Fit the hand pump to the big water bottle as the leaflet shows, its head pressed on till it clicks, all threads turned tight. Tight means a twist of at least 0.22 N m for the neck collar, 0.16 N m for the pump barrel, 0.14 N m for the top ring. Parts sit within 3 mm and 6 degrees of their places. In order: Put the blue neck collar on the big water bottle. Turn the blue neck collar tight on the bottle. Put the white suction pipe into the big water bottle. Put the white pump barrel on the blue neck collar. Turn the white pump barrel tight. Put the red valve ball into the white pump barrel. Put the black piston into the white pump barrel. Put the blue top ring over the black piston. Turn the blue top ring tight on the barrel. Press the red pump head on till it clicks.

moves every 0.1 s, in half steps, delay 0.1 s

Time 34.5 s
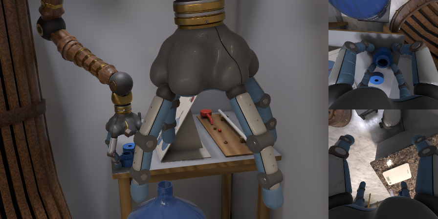C518 R510554358508600504550499414195t500390679i609500679m500609679r391500679e437481436 L459645546500600501446501416071t500545679i546500679m500454679r454500679e388530607

Lt500495500i495500500m500505500r505500500
L498500501500502500500t500495500i495500500m500505500r505500500
Lt500495500i495500500m500505500r505500500
L498498499t500495500i495500500m500505500r505500500
Lt500495500i495500500m500505500r505500500
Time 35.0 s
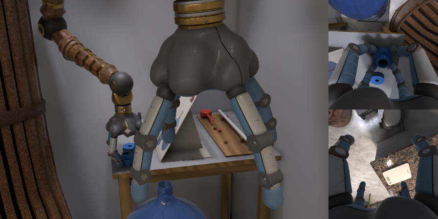C518 R511554358508600504550499414195t500390679i609500679m500609679r391500679e437481436 L459645546500600501445500417057t500538679i539500679m500461679r461500679e388530608

L498498501500502500500t500500499i499500500m500501500r505500500
Lt500496498i494500497m500506497r506500497
L498488501t500488494i483500492m500518492r516500492
L498466499t500481492i472500487m500527487r526500487
L492452492494500500500t500479491i470500486m500529486r528500486
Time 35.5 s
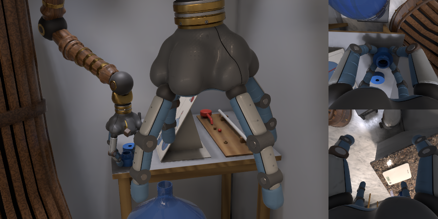C518 R511554358508600504550499414195t500390679i609500679m500609679r391500679e437481436 L459642545500600500444500417052t500536678i537500678m500464678r465500678e387529609

L479456477482500501500t500480491
L465468453468498502500i472501486m501529486e480478526
L451478426450498505500e479474530
L448484406438494508500i472502486r528499486e484476525
L454484396437490511500e498486515
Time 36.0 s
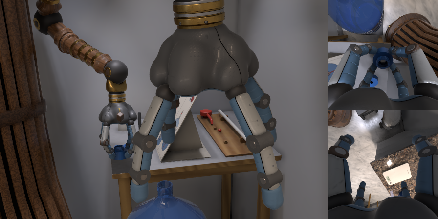C518 R510554358508600504550499414195t500390679i609500679m500609679r391500679e437481436 L451633531497596471446474420051t500535678i536499678m499464678r465500678e381523616

L471482392443486513500e510504499
L493480388457480516500e516526473
L521478391475474521500e517540446
L551476404495466526500e521552422
L571474423513464527500e527556408
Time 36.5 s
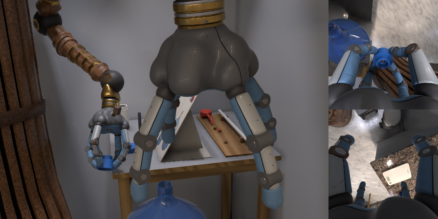C518 R510554358508600504550499414195t500390679i609500679m500609679r391500679e437481436 L449628503495577437464439429051t500535678i536499678m499464678r465500678e383527610

L582476451531462525500e538554403
L589478470543460522500e554552401
L590480482550458516500
L593482490554458510500
L592488496556456508500
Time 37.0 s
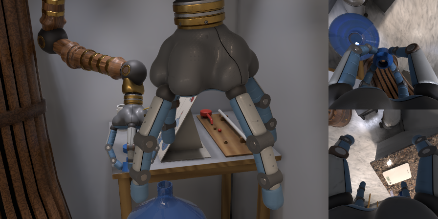C518 R510554358508600504550499414195t500390679i609500679m500609679r391500679e437481436 L472623491496592460508460409051t500535678i536499678m499464678r465500678e395541585

L592492503555456504500
L574496505546464500500m502529486
L538498504526480497500
L509502504510492497500
hold
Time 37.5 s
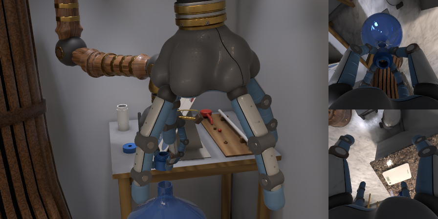C518 R511554358508600504551499414195t500390679i609500679m500609679r391500679e437481436 L494621493499600499542500409051t500535678i536500678m500464678r465500678e415547562

hold
L498498499502502499500
L499500498
hold
L498506501500498500500
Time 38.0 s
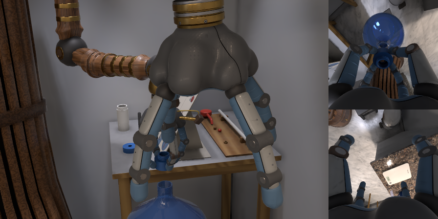C518 R510554358508600504550499414195t500390679i609500679m500609679r391500679e437481436 L494622493500600501542501409051t500535678i536500678m500464678r465500678e416547562

L496520501499492498500
L496538501498482499500
L497552503498470499500
L498554501498468499500
L498544501500478500500
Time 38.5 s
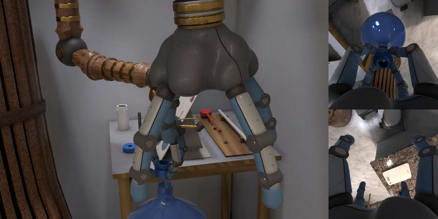C518 R510554358508600504550499414195t500390679i609500679m500609679r391500679e437481436 L494630493500600500554500416051t500535678i536500678m500464678r465500678e416547562

L498530501500490500500
L498520499
L496516501
L498512501
L498510501
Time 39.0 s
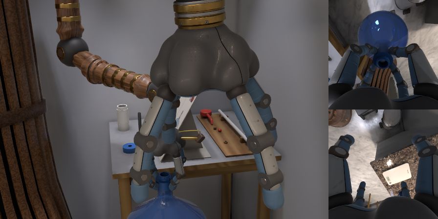C518 R511554358508600504550499414195t500390679i609500679m500609679r391500679e437481436 L494640493500600500563500422051t500535678i536500678m500464678r465500678e417547560

L498508501
L498506501499518498500
L498506501499554498500
L496506501500582500500i472503486m503529486r527499487
R498498501 L498506501500592500500
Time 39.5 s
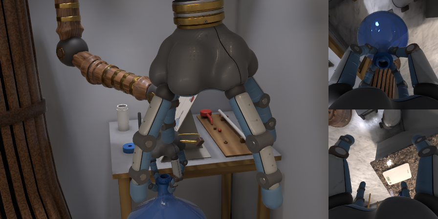C518 R510554358508600504550499414195t500390679i609500679m500609679r391500679e437481436 L493641493500600500540500408051t500534678i536499678m500464678r465500678e417547561

L499506502500594500500
L499506502500594500500
L499504502500592500500
L499504502500592500500
L499506502500594500500
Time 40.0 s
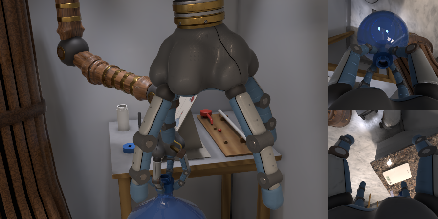C518 R510554358508600504550499414195t500390679i609500679m500609679r391500679e437481436 L493641493500600500462500408051t500535678i536500678m500464678r465500678e417547561

L499504502499594498500
L499504502499594498500
L498504501502592499500
L500504500502592499500
L500504500500594500500
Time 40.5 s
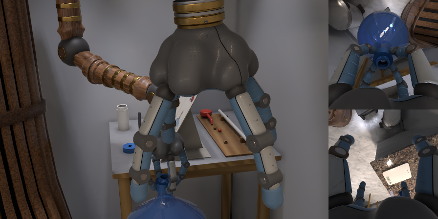C518 R510554358508600504550499414195t500390679i609500679m500609679r391500679e437481436 L493641493500600500402500481051t500535678i536500678m500464678r465500678e418547562

L501504502500594500500
L500504500500592500500
L500504500499592498500
L500504500499594498500
L500504500500594500500
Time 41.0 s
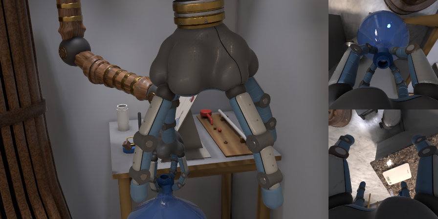C518 R510554358508600504550499414195t500390679i609500679m500609679r391500679e437481436 L494641493500600500418500557051t500535678i536500678m500464678r465500678e418547562

L500504500500592500500
L498504501499592498500
L498504501499594498500
L498502501500594500500
L498502501500592500500
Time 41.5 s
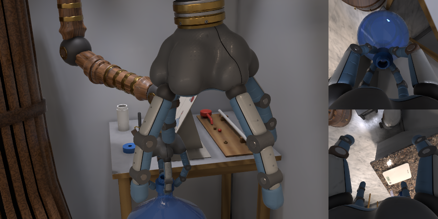C518 R510554358508600504550499414195t500390679i609500679m500609679r391500679e437481436 L494641493500600500502500600051t500535678i536500678m501464678r465500678e419547563

L498502499499592498500
L498502499499594498500i471501486m501528486
L498502501500594500500e513498501
L498502501500594500500
L498502499500594500500
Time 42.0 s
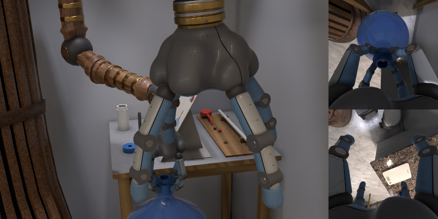C518 R510554358508600504550499414195t500390679i609500679m500609679r391500679e437481436 L494641493500600500579500561051t500535678i536500678m500464678r465500678e421547564

L498502501500592500500
L498502501499592498500
L498502501499592498500
L498502501500590500500
L498502501500582500500
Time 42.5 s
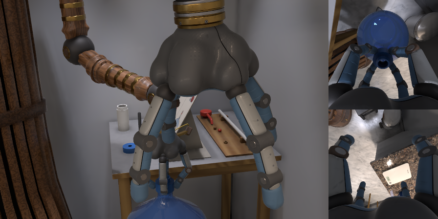C518 R510554358508600504550499414195t500390679i609500679m500609679r391500679e437481436 L494642493500600500597500477051t500535678i536500678m500464678r465500678e421547565

L498502501500566500500
L498502501500536500500
hold
hold
Lt500483492i473502487m501526488r524500489
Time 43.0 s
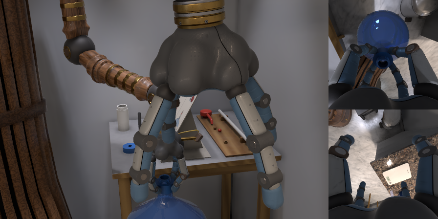C518 R510554358508600504550499414195t500390679i609500679m500609679r391500679e437481436 L494642493500600500582500442051t500535678i536500678m500464678r465500678e422547565

Lt500492497i487501496m500512496r511500496
L498502501500498500500t500501500i500500501m500500501r500500501
L498502501500494500500i501500500m500499500r499500500
L498502501500486500500t500502500i501500500m500499500r499500500
L498502501500474500500t500502500i501500499m500499499r498500499
L498500501500446500500t500504499i503500499m500497499r497500499
L498498501500418500500t500505500i505500499m499495499r494501500
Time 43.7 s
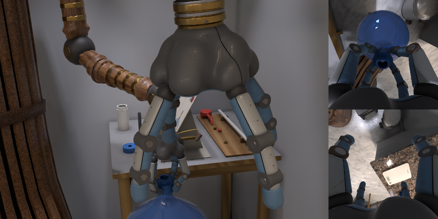C518 R511554358508600504550499414195t500390679i609500679m500609679r391500679e437481436 L494642493500600500590500457057t500538679i539500679m501461679r462499678e422547565

L498498501500408500500m499496500
L498498501500406500500
L498498501500406500500i501500501
L498498501500406500500t500501500
L498498499500408500500
